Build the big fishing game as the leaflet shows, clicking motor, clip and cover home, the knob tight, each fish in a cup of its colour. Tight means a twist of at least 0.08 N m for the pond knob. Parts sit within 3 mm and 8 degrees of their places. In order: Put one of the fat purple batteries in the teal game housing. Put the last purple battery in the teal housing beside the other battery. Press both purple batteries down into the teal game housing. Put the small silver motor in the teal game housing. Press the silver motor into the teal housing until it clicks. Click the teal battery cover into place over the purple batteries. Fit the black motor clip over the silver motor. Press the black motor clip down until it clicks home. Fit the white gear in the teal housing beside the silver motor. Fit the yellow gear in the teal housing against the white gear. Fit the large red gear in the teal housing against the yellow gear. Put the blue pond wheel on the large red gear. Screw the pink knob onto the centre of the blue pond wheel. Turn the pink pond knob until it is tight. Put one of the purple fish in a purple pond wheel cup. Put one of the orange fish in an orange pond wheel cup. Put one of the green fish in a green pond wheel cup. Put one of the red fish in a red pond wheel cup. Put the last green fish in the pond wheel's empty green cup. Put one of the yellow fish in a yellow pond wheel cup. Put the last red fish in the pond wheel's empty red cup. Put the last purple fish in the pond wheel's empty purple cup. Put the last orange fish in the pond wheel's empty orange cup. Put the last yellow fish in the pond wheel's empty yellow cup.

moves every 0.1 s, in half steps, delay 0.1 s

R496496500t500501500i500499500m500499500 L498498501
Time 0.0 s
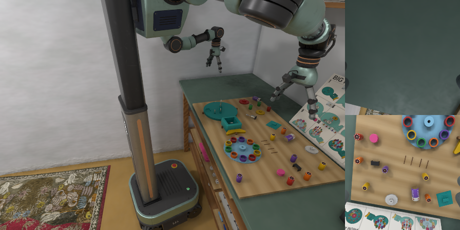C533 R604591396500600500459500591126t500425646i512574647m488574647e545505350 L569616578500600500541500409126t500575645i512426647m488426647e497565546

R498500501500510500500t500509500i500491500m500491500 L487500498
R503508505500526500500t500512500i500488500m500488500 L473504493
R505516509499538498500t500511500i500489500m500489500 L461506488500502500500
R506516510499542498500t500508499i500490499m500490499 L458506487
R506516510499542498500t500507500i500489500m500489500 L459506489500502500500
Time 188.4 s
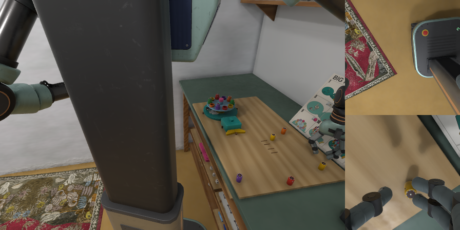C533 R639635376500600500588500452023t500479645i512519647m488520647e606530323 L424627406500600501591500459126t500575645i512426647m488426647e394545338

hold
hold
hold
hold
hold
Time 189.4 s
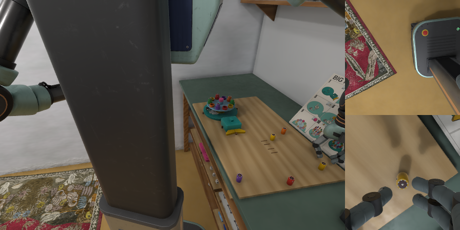C533 R639635376500600500588500452023t500479645i512519647m488520647e606530321 L424627406500600500591500459126t500575645i512426647m488426647e394545337

R497542495
R495544496
R497530499t500503501i500496500m500495500
R497516499t500504501i500495500m500494500
R498506501t500504500i500495500m500494499
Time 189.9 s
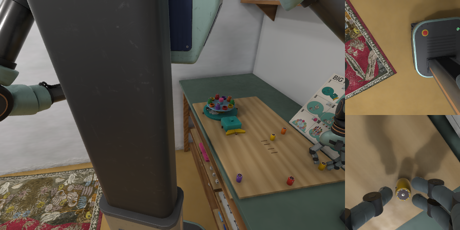C533 R638644375500600500588500452019t500481646i512517647m488517647e600539324 L424627406500600500591500459126t500575645i512426647m488426647e394545337

R498502501t500506500i500495500m500494500
Rt500506500i500495500m500495500
Rt500505500i500495500m500496500
Rt500502499i500498499m500498499
Rt500505497i500496498m500495497
Rt500509496i500494497m500493497
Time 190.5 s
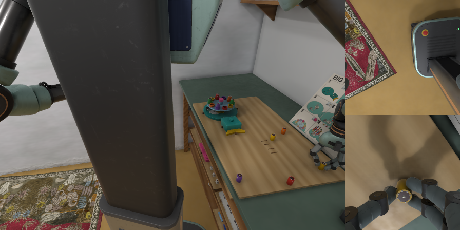C533 R638645375500600500588500452010t500485646i512513647m488512647e600539324 L424628406500600500591500459126t500575645i512426647m488426647e394545337

R500494500
R500476500i500494498
R496458505
R475458533
R455466566
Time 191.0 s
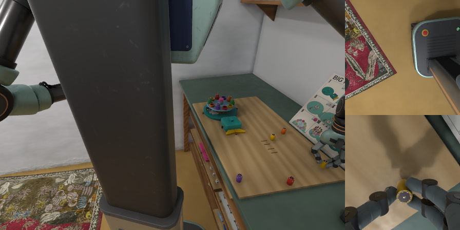C533 R638641375500600500588500452009t500486645i512512646m488512647e602535322 L424627406500600500591500459126t500575645i512426647m488426647e394545337

R443474589
R440478592
R440480592
R444482590
R443484589500498500500
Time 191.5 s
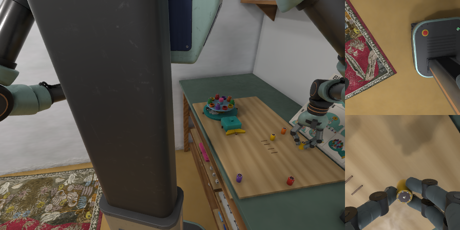C533 R625634396500600500588500452009t500486645i512512646m488512647e597544329 L424628407500600500591500459126t500575645i512426647m488426647e394545337

R444484586
R443482589
R441482590
R441482590
R444484586
